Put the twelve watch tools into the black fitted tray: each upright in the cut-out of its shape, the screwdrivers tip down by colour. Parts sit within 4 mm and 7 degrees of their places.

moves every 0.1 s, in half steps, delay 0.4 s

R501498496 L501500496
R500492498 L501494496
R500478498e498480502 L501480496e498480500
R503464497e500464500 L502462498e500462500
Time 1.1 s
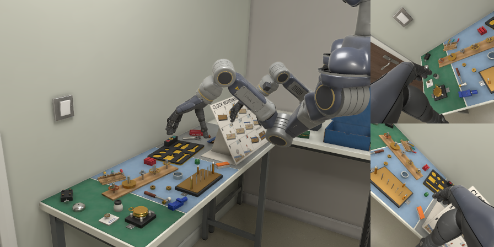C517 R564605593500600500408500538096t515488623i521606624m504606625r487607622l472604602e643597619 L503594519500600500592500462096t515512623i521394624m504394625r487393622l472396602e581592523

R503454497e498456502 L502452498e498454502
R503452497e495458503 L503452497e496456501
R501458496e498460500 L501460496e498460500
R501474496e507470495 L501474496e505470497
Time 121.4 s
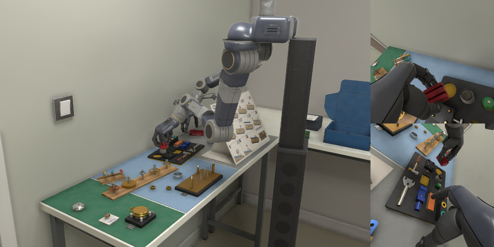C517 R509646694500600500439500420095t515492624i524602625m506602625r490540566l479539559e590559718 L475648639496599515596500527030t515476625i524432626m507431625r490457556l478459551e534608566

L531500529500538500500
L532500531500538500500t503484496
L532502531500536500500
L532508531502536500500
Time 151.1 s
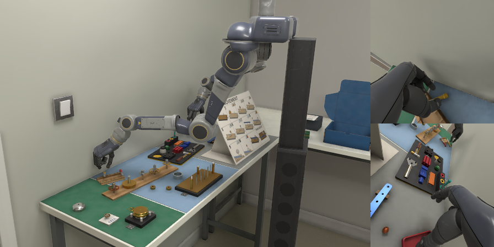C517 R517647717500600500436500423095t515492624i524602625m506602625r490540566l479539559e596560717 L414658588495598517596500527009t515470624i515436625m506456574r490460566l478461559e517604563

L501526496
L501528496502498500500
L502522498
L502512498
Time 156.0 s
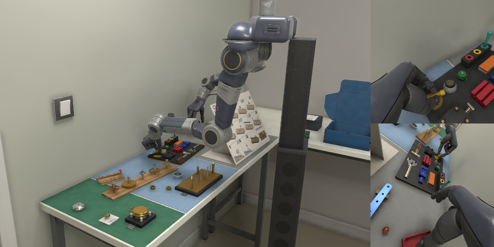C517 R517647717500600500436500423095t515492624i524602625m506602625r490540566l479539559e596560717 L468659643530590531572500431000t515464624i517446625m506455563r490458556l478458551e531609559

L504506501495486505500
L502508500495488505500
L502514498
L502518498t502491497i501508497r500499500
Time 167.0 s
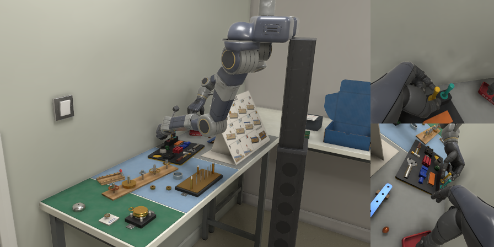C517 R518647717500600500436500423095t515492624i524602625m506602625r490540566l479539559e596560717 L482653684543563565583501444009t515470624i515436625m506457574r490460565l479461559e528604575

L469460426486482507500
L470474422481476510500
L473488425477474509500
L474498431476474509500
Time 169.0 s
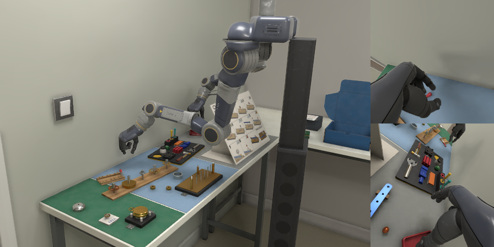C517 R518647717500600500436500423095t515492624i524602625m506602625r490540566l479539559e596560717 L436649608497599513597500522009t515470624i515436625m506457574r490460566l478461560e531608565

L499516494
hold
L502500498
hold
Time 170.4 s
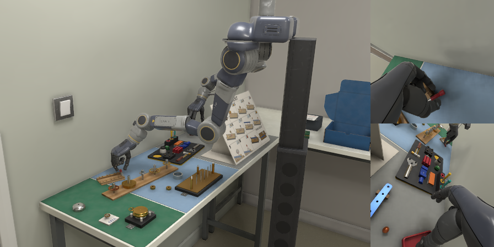C517 R518647717500600500436500423095t515492624i524602625m506602625r490540566l479539559e596560717 L431663596500600502596500529009t515470624i515436625m506457574r490460566l478461560e527606566

Li500505500
Lt500496500i500505500
Lt500496500i501506500
Lt500496500i501506500
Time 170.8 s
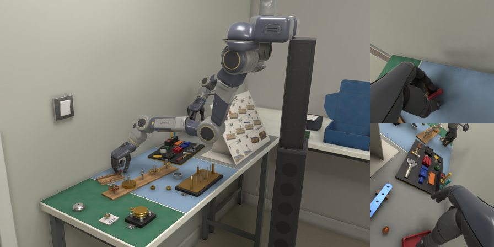C517 R518647717500600500436500423095t515492624i524602625m506602625r490540566l479539559e596560717 L430665596500600502596500529009t515470624i515436625m506457574r490460566l478461560e526606566

Lt500496500i501506500
Lt500499500
Lt501496499i501506498l501500499
Lt501492497i502510496m500500497r500500497l501500498
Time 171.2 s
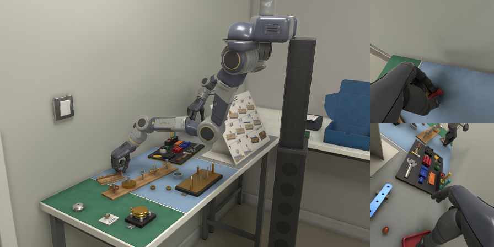C517 R518647717500600500436500423095t515492624i524602625m506602625r490540566l479539559e596560717 L430665596499600502596500529000t515465624i516442626m506457574r490460566l478461560e526606566

Lt501488496i502512495l501500497
Lm500500497r500500497
Lt501488496m500500497r500500497l500500498
Lm500500497l500500498
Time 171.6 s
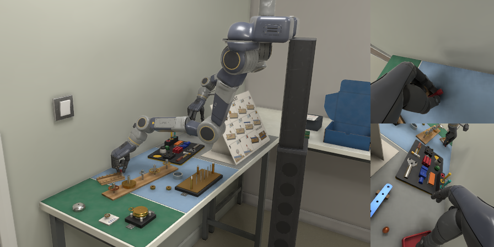C517 R518647717500600500436500423095t515492624i524602625m506602625r490540566l479539559e596560717 L430665596499600502596500529000t515464625i516444626m506457574r490460566l479461560e526606566

Lm500500497r500500497l500500498
hold
L500498498i502512496m500500497r500499497l500499498
L502480498
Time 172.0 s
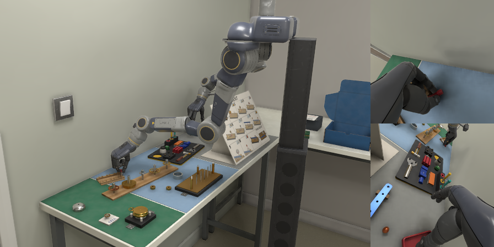C517 R518647717500600500436500423095t515492624i524602625m506602625r490540566l479539559e596560717 L430665596500600502596500529000t515463624i516445626m506457570r490460562l479460556e526606566

L504458501502504500500m500500497r499499498l500499498
L514438513502512500500
L525430526502520500500
L533448536502528500500t502488496m500499499r500499499l500499499
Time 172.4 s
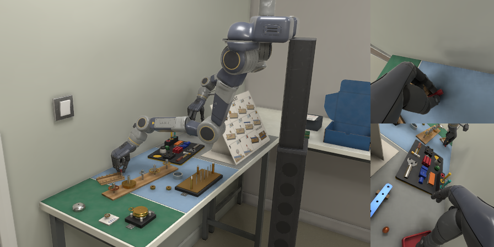C517 R518647717500600500436500423095t515492624i524602625m506602625r490540566l479539559e596560717 L431664596500600502596500529000t515463624i517445626m506456566r491459558l479460553e526606566

L538470543504534501500
L541488548504536501500
L542496550504538499500
L544500552504538499500
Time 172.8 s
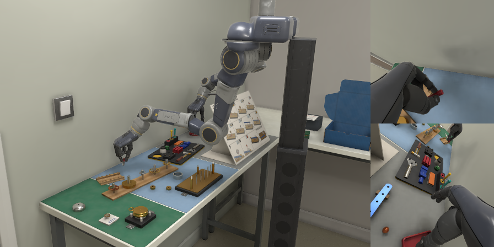C517 R518647717500600500436500423095t515492624i524602625m506602625r490540566l479539559e596560717 L434651601499600503598500518000t515463624i517445626m507456564r490459557l478459552e529607565

L547498555506536499500
L552500560504536499500
L554498565504536499500
L552498562504536499500
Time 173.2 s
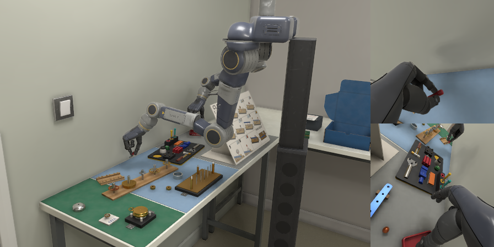C517 R518647717500600500436500423095t515492624i524602625m506602625r490540566l479539559e596560717 L443649612501600506600500490000t515463624i517445626m507455563r490458556l478458551e533609562

L549500558505536497500
L547502555505536497500
L546506553504536499500
L543520548504534499500
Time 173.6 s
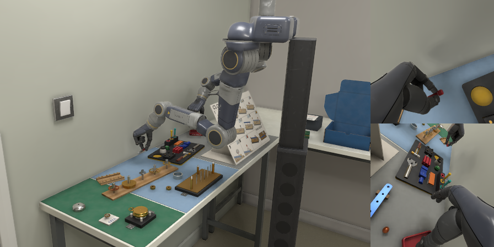C517 R518647717500600500436500423095t515492624i524602625m506602625r490540566l479539559e596560717 L456649628503600508592500460000t515463624i517445626m507455563r490458556l478458551e536610560

L536534541503528497500
L524536524502516498500
L510530508502506500500
L502518498t503488496i501511496m500499499r500499499
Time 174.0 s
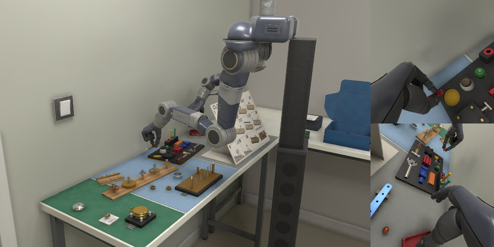C517 R517647717500600500436500423095t515492624i524602625m506602625r490540566l479539559e596560717 L465650639507599509579500439000t515463624i517445626m507455563r490458556l478458551e535609561

hold
hold
hold
L502502498495498503500
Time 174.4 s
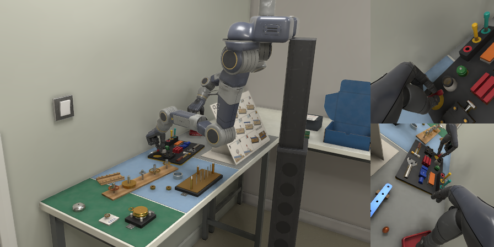C517 R517647717500600500436500423095t515492624i524602625m506602625r490540566l479539559e596560717 L469658644509599509572500431000t515463624i517445626m507455563r490458556l478458551e534609561

L502504500490496508500
L502506500490496510500
L504508501492496509500
L502514498495498505500
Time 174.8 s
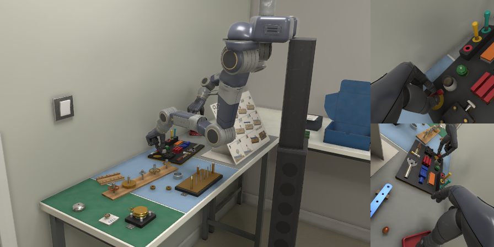C517 R518647717500600500436500423095t515492624i524602625m506602625r490540566l479539559e596560717 L469658644509599509573500431000t515463624i516445626m507454562r490457556l478458551e534609561

L500518498t502491497i502508497
Lt501497499i501503499
L502502498t500501500i500499500
Lt500502500i499498500
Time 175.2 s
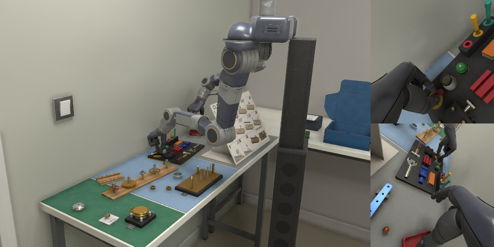C517 R518647717500600500436500423095t515492624i524602625m506602625r490540566l479539559e596560717 L469660644502600502574500433000t515463624i516445626m507454562r490457556l478458551e535609562

Lt500503500i499497500
Lt500504500i499496500
Lt500506500i499493499m500501505r500502504l501502503
Lt500507500i499493499m500502507r500501504l500501503
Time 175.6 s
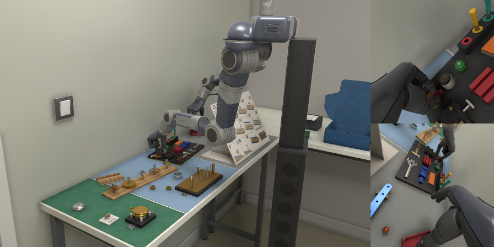C517 R517647717500600500436500423095t515492624i524602625m506602625r490540566l479539559e596560717 L469662644502600502574500433001t515465624i516443626m507454562r490457556l478458551e535609563

Li499493500m500501504r500502507l500502505
Lm500501504l500501503
Lt500498500i500499500m500500506r500501506l501501505
Lt501492499i501504499m500500504r500500502l501500502
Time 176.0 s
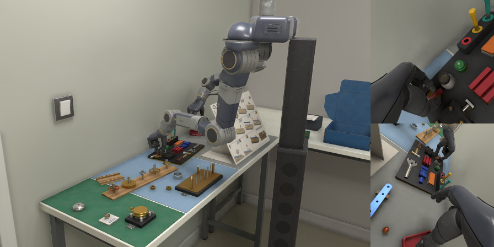C517 R518647717500600500436500423095t515492624i524602625m506602625r490540566l479539559e596560717 L469662644502600502574500433006t515469624i516440625m507455565r490459558l478459553e535609563

Lt501488498i502509498m500500498r500499498l501499499
Lt500490498i501510498r500500497l501500497
Lt500494498m500500497r500500497l501500498
Lt500495499i500504499m500500497r500500497l500500498
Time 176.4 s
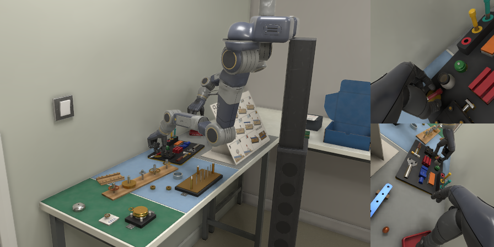C517 R518647717500600500436500423095t515492624i524602625m506602625r490540566l479539559e596560717 L469662644502600502574500433008t515469624i515436625m507457573r490460565l479461559e535609563

Lt500498500i500502500m500500497l500500498
Lt500499500i500501500m500500497r500500497l500500498
Lm500499498r500499498l500499498
Lt500500501i500501500
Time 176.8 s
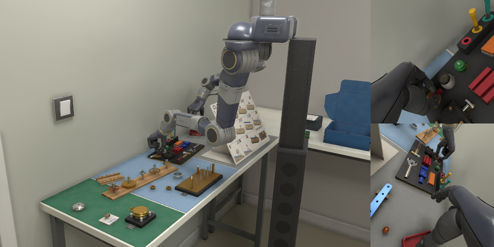C517 R518647717500600500436500423095t515492624i524602625m506602625r490540566l479539559e596560717 L469662644502600502574500433000t516462622i516443624m507457569r490460562l479460556e535609563

Lt500501501i500499501m500500501r499499500l500499500
Li500499500r500500501l500500501
L501500496m500500501
Lt500500499m500500499r501500500l500501500
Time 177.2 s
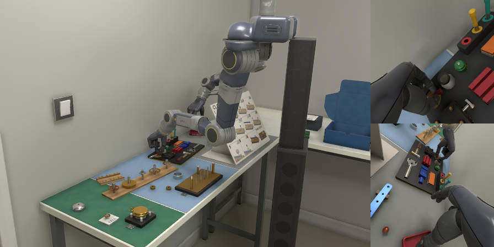C517 R518647717500600500436500423095t515492624i524602625m506602625r490540566l479539559e596560717 L469662644502600502574500433000t515462623i516443624m507456566r490459559l479460553e535609563

Lt500501499i500499500r500500499l500500499
Lt500502499i500498500
Lt500502500
Lt500504501i499498501m500500502r500500502l500500502
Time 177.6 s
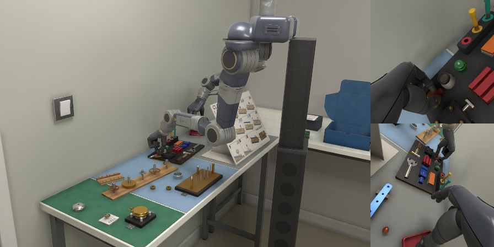C517 R518647717500600500436500423095t515492624i524602625m506602625r490540566l479539559e596560717 L469662644502600502574500433000t515463624i516442624m507456566r491459559l478460554e535609563

Lt500505501i499497501m500502504r500501504l501501504
Li499497501r500501504
Li500496501m499501503
Lr500500502l500500501
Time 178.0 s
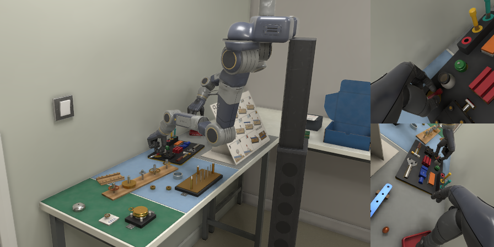C517 R518647717500600500436500423095t515492624i524602625m506602625r490540566l479539559e596560717 L469662644502600502574500433002t515465623i516440624m507456566r490459559l478459553e535609562

Li499496500m500499501
Li499496500m500499501
L500500500500500502500i499496500m500499501
L500500498495500505500i499496501m500499501
L501498496490500508500
